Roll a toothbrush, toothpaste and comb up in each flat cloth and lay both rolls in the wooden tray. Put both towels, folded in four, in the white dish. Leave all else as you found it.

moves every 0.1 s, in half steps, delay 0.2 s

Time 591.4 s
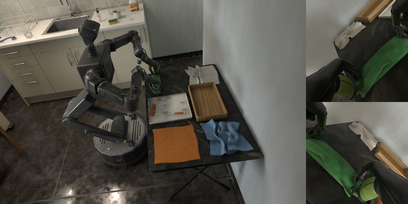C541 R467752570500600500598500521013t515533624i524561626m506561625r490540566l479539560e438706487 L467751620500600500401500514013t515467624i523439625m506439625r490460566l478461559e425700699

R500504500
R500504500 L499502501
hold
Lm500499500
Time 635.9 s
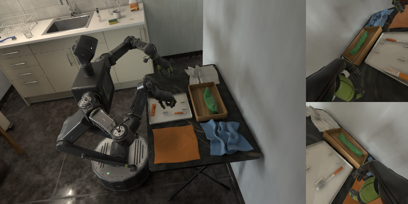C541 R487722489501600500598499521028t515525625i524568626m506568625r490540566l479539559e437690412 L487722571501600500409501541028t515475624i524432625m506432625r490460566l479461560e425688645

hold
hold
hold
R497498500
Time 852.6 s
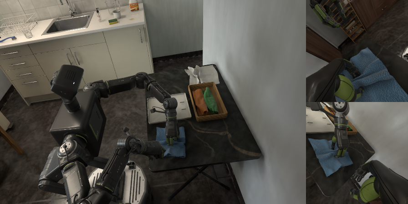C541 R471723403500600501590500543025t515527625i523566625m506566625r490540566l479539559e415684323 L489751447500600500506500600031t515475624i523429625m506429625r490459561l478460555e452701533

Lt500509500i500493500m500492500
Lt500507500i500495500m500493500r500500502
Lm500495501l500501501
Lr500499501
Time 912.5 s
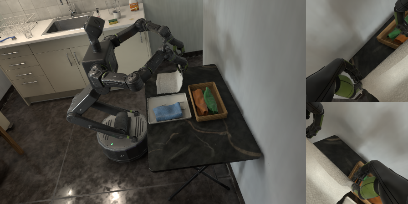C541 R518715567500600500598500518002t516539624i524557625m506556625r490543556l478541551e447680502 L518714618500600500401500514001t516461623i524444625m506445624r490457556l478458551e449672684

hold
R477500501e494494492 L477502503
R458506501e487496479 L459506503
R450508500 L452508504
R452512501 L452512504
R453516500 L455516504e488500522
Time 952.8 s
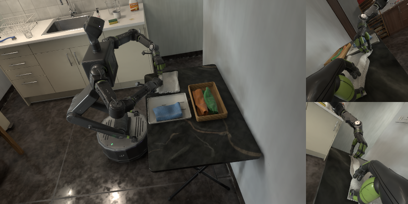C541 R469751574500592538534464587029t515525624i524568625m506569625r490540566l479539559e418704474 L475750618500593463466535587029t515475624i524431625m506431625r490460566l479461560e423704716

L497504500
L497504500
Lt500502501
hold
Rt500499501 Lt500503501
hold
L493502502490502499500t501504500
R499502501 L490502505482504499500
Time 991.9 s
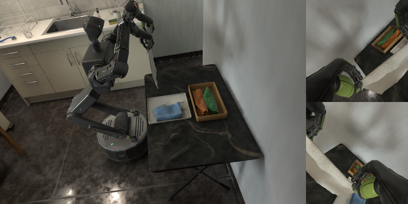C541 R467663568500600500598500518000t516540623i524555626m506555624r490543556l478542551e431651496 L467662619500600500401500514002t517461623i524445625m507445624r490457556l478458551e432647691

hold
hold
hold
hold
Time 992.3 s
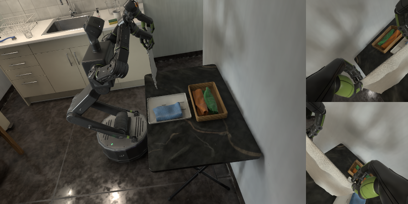C541 R467663568500600500598500518000t516540623i524555626m506555624r490543556l478542551e431651496 L467662619500600500401500514002t517461623i524445625m507445624r490457556l478458551e433647691

hold
hold
hold
hold
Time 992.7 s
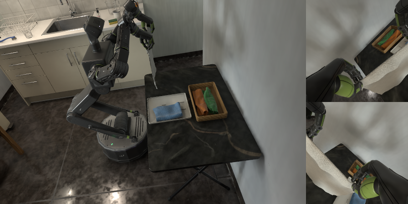C541 R467663568500600500598500518000t516540623i524555626m506555624r490543556l478542551e431651496 L468662619500600500401500514002t517461623i524445625m507445624r490457556l478458551e433647691

hold
hold
hold
hold
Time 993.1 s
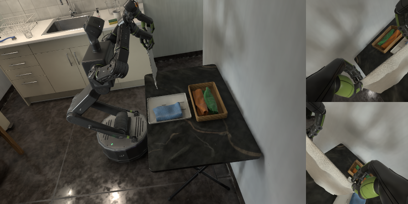C541 R467663568500600500598500518000t516540623i524555626m506555624r490543556l478542551e431651496 L468662619500600500401500514002t517461623i524445625m507445624r490457556l478458551e433647691

hold
hold
hold
hold
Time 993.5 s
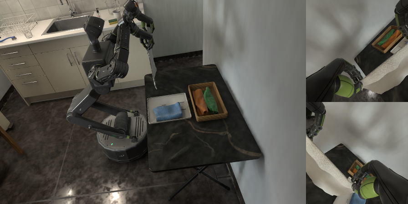C541 R467663568500600500598500518000t516540623i524555626m506555624r490543556l478542551e431651496 L468662619500600500401500514002t517461623i524445625m507445624r490457556l478458551e433647691

hold
hold
hold
hold
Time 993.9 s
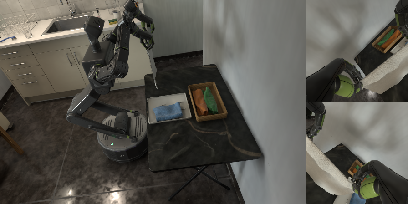C541 R467663568500600500598500518000t516540623i524555626m506555624r490543556l478542551e431651496 L468662619500600500401500514002t517461623i524445625m507445624r490457556l478458551e433647691

hold
hold
hold
hold
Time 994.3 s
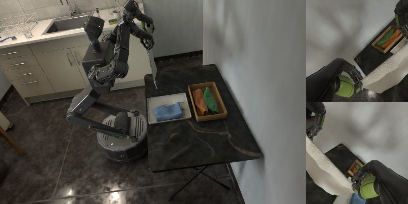C541 R467663568500600500598500518000t516540623i524555626m506555624r490543556l478542551e431651496 L468662619500600500401500514002t517461623i524445625m507445624r490457556l478458551e433647691

hold
hold
hold
hold
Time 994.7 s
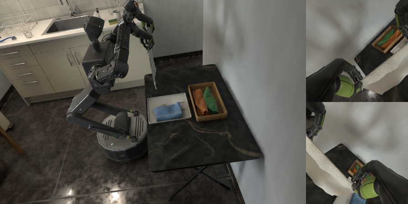C541 R467663568500600500598500518000t516540623i524555626m506555624r490543556l478542551e431651496 L468662619500600500401500514002t517461623i524445625m507445624r490457556l478458551e433647691

hold
hold
hold
hold
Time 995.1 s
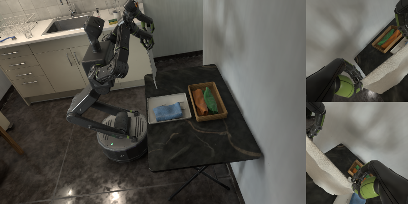C541 R467663568500600500598500518000t516540623i524555626m506555624r490543556l478542551e431651496 L468662619500600500401500514002t517461623i524445625m507445624r490457556l478458551e433647691

hold
R497510506 L497510509
R499522513 L498522514
R502526516 L502526516
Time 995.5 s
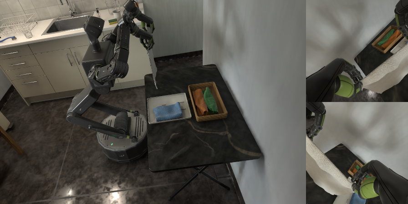C541 R467664568500600500598500518000t516540623i525555626m506555624r490543556l478542551e431651496 L467663619500600500401500514002t517461623i524445625m507445624r490457556l478458551e432648692

R502526513 L503526514
R503524508 L503524511
R506520505 L504520507
R510516504 L511518505
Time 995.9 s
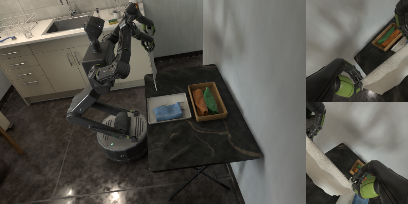C541 R468670571500600500598500518000t516540623i525555626m506555624r490543556l478542551e433654497 L468669622500600500401500514002t517461623i524445625m507445624r490457556l478458551e433651695

R516516504 L517514505
R526514502 L526512505
R533512503 L533512503
R535512500 L534514502
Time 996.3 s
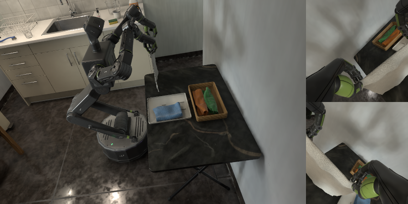C541 R472674572500600500598500518000t516540623i525555626m506555624r490543556l478542551e435656497 L473673623500600500401500514002t517461623i524445625m507445624r490457556l478458551e434654696

R535514500 L534516502
R535518500 L534520502
R533522500e506512500 L534522502e507510498
R533528500e506512500 L534526502
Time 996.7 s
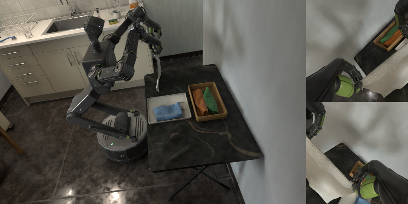C541 R481678572500600500598500518000t516540623i525555626m506555624r490543556l478542551e438659498 L481677623500600500401500514002t517461623i524445625m507445624r490457556l478458551e436657696

R534530499 L534530502
R537532499 L534534502
R537534499 L534534502
R537534499 L535534500
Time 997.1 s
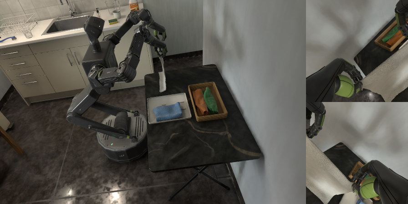C541 R489685572500600500598500518000t516540623i525555626m506555624r490543556l478542551e440662499 L489684624500600500401500514002t517461623i524445625m507445624r490457556l478458551e438661695

R535534500 L535536500
R537536499 L535536500501500499500
R537536499 L535534503
R537536499 L537536502
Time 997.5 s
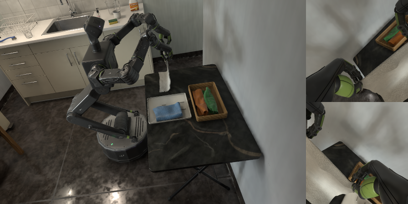C541 R497693572500600500598500518000t516540623i525555626m506555624r490543556l478542551e442667500 L497692624500600500401500514002t517461623i524445625m507445624r490457556l478458551e441665694

R537534499 L537538502
R537536499 L537536502
R538538500 L537536502e511516491
R540538499 L537538502e511514488
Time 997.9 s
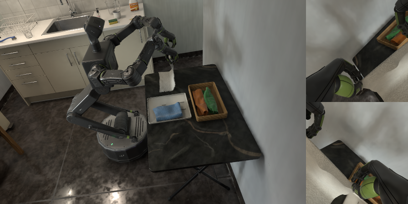C541 R505701573500600500598500518000t516540623i525555626m506555624r490543556l478542551e445672502 L506700624500600500401500514001t517461623i524445625m507445624r490457556l478458551e444670692

R538538497 L537538502
R537538499e510514512 L535538500
R537536499 L535536500
R537536499 L535538503
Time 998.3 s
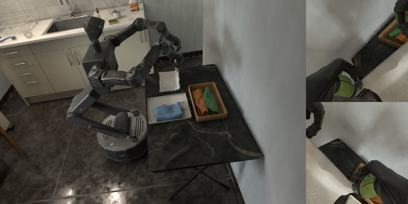C541 R514710573500600500598500518000t516540623i525555626m506555624r490543556l478542551e447676504 L514709624500600500401500514001t517461623i524445625m507445624r490457556l478458551e446674690

R535538498 L535540503
R537540499 L535540500
R537542499 L535540500
R535540498 L535540503
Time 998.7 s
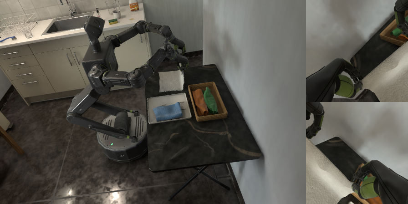C541 R522719573500600500598500518000t516540623i525555626m506555624r490543556l478542551e450680508 L522718624500600500401500514001t517461623i524445625m507445624r490457556l478458551e449679687

R534540499 L534538502
R534538499 L534538502
R534538499 L531538502
R532536498 L531536502
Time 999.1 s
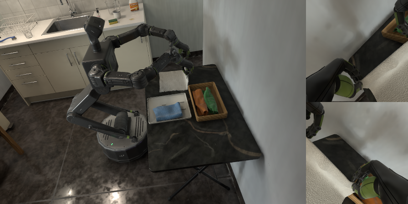C541 R530728573500600500598500518000t516540623i525555626m506555624r490543556l478542551e453685512 L530727624500600500401500514001t517461623i524445625m507445624r490457556l478458551e452684682

R530532498 L528532502
R527528498 L526528502
R525526496 L524528501
R523526497 L524526501
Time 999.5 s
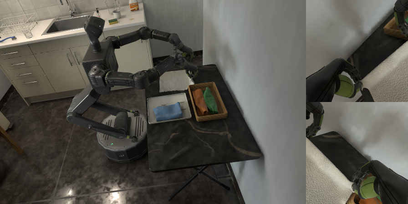C541 R537736573500600500598500518000t516540623i525555626m506555624r490543556l478542551e455690517 L537735624500600500401500514001t517461623i524445625m507445624r490457556l478458551e454689678

R521524498 L521524501
R521522498 L520520502
R518520498 L517518502e509506476
R511510497e503504517 L510510501
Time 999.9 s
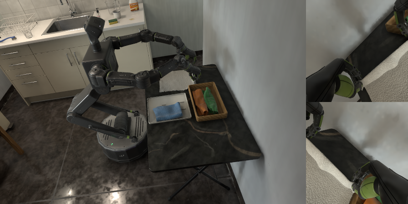C541 R542742573500600500598500518000t516540623i525555626m506555624r490543556l478542551e456693522 L542741624500600500401500514001t517461623i524445625m507445624r490457556l478458551e455692673

Re500496506
hold
hold
hold
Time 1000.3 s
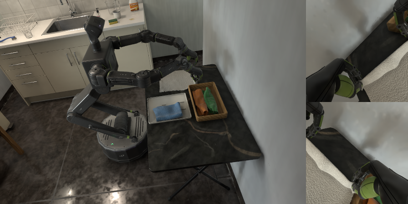C541 R544744573500600500598500518000t516540623i525555626m506555624r490543556l478542551e456693524 L544743624500600500401500514001t517461623i524445625m507445624r490457556l478458551e456692671

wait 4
R503496497 L501496501
R507496498t500504498i498498498m500500499r500499502l500499501 L507496501t499496498i499501499m499499499r500501502l500500501
R507498498t499489501i499511500m500512501r500498507l501499502 L507496501t499510501i500489501m500488501r500501504l501502505
R504496498t499478501i500520500m500518501r500498506l501498507 L504496501t498520501i500482500m500482501r500504507l500501505
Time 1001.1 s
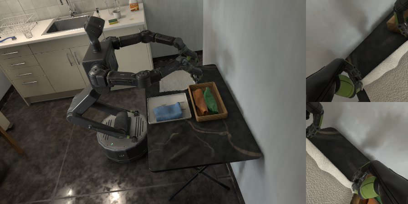C541 R544744573500600500598500518000t516540623i525556626m506555624r490543556l478542551e457693525 L544743624500600500401500514001t517461623i524445625m507445624r490457556l478458551e456692670

Rt499476501i500520500m500519501l501498505 L503496500t499522501i500480500m500481501r500502508l500501504
R500494503t500485500i500512500r500500502l500499503 Lt499515500i500488499r500501505
Rt500494500r500500502l500500502 Lt500506500i500495500m500495500r500499503l500500502
R499492501r500500502l500500502 L499494499
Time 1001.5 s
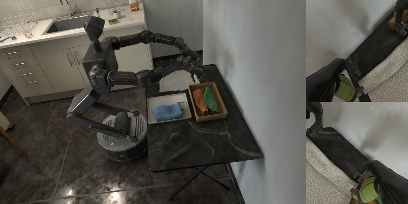C541 R546744573500600500598500518039t515520624i524575625m506573625r490541562l479539557e457693526 L546743624500600500401500514039t515480624i524426625m506426625r490460564l478460556e456692669

R494476500r500500502 L493480499r500500501
R489460500r500500502l500500501 L489464500l501500501
R482454499l500500501 L483456501
R476460499 L479460499
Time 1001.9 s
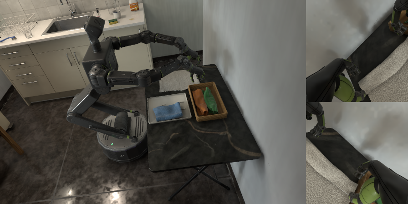C541 R545741573501600500598499518044t515517624i524577626m506576625r490541564l478539559e457691525 L545741624500600500401500514045t515483624i524424625m506424625r490460566l478460558e456690670

R473474499 L473476499l500501501
R469492498 L467492500
R459502497e489496465 L459502500
R450506497e486498459 L452504499
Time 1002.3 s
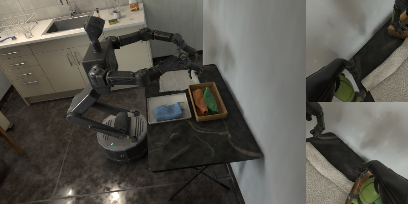C541 R541734573501600500598499518044t515517624i524577626m506576625r490541566l478539559e455689519 L541734624501600500401501514044t515483624i524424625m506424625r490460566l479460559e454687675

R445508497e485502458 L445508497
R438516496e483506457 L438514496
R431526495e482506458 L432522496
R429534496 L432528496
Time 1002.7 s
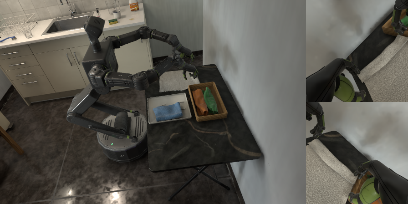C541 R530736573501600500598499518044t515517624i524577626m506576625r490541566l478539559e452689509 L530736624501600500401501514044t515483624i524424625m506424625r490460566l478461559e451687684

R455520499 L456516497
R484504499 L483502498
R499500499
L500498500
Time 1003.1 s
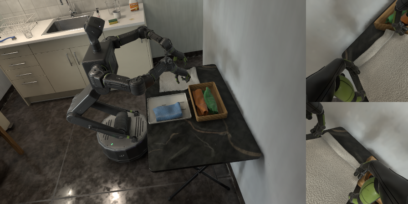C541 R518741572501600500598499518044t515517624i524577626m506576625r490541566l478539559e449690504 L519740623501600500401501514044t515483624i524424625m506424625r490460566l478461559e449689689

hold
hold
L499496499
L499496499
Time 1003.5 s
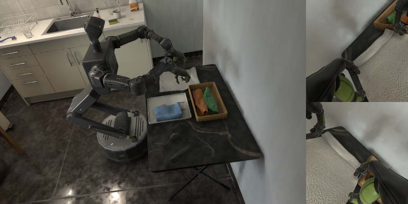C541 R518741572500600500598500518044t515517624i524577626m506576625r490541566l478539559e449690504 L519740623500600500401500514044t515483624i524424625m506424625r490460566l478461559e449689689

hold
hold
R497518503500506500500 L497518500500502500500
R496536504500512500500 L496538499
R496542504500514500500 L497542500500502500500e503514497
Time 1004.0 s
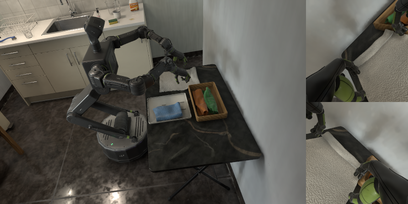C541 R518743572500600500599500516044t515517624i524577626m506576625r490541566l478539559e449691504 L519742623500600500401500514044t515483624i524424625m506424625r490460566l478461559e449690689

R497532503500514500500e505516510 L499532499e500512497
R497526500e502510507 L497524500e501512499
R499516499e502506504 L497518500
R496518499 L497518500
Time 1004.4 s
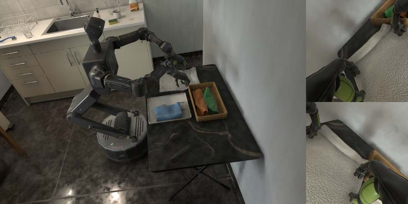C541 R518751573500600500600500507044t515517624i524577626m506576625r490541566l478539559e450695506 L519749623500600500401500515044t515483624i524424625m506424625r490460566l478461559e449693689

R499508501 L499510499
R499504501
hold
Rt501501500
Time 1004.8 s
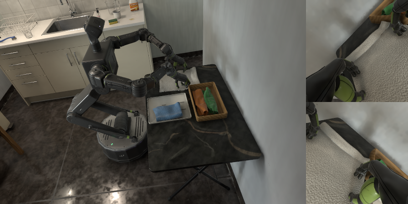C541 R518753572500600500600500507044t514517624i524577626m506576625r490541566l478539559e450696506 L519752623500600500401500515044t515483624i524424625m506424625r490460566l478461559e449694689

Rm501501500
Rt501505500i500495500m500496500 Lt500495500i500505500m500505500
hold
Rt500501500i500499500m500500501 Lt500499500i500501500m500501500
Rt500507499i500497499m500498499l501500499 Lt500494499i499503499m500502499r500500499
Rt501513498i499494499m500495499r500500497l501500497 Lt501488498i499506499m500505499r500500497l501500498
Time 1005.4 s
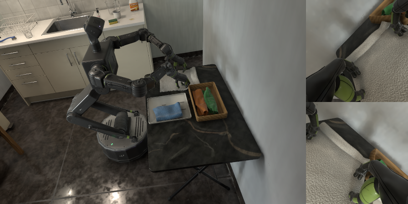C541 R518753573500600500600500507038t515520624i524573626m506573625r490541566l478539559e450696506 L519752623500600500401500515037t515480624i524428625m506428625r490460566l478461559e449694689

Rt501517497i499492499m500493498 Lt501484497i499508499m500507499
Ri499493499m500493499r500500497 Lt501487497i500507499m500506499r500500497l501499497
Rt500506499r500500497l501500498 Lt500494499m500504500r500500497
Rt500503500i500496500m500496500l501501498 Lt500497500i500504500m500503500r500500497l501500498
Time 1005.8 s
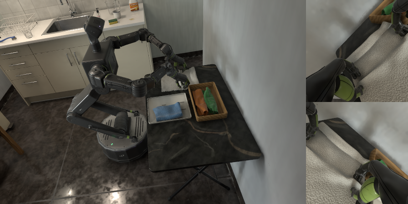C541 R518754573500600500600500507017t516534622i523566624m506567624r490540563l479539557e450696506 L519752623500600500401500515017t516466622i523434624m506433624r490460563l479461557e449694689

Rt500505499i500495499m500496499r500500497l500500498 Lt500495499i499504499m500504499r500500497l500500498
Rt501506498i500494499m500495499r500500497l500500498 Lt500494499i499505499m500505499r500500497l500500498
Rl500500498 Lt500494499i500505499l500500498
R499498499i500497500m500497500r500501497l500501498 Li500504500m500503500r500499497l500499498
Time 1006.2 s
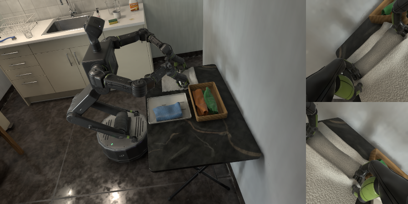C541 R518754573500600500600500507008t516539621i523562624m506562623r490540560l479540554e450696506 L518752623500600500401500515009t516462621i523438624m506438623r490460560l479460554e449694689

Rt500504500i500497500m500497500l500501498 Lt500496499i500504500m500503500l500499498
Rm500497500 Lt500495499i500504500m500504500
Rt500505499i500496499m500497499r499501499l500501499 Li500504499r499499499l500499499
Rt500506498i499495499m500495499 Lt500494498i499504499m499504499l500499499
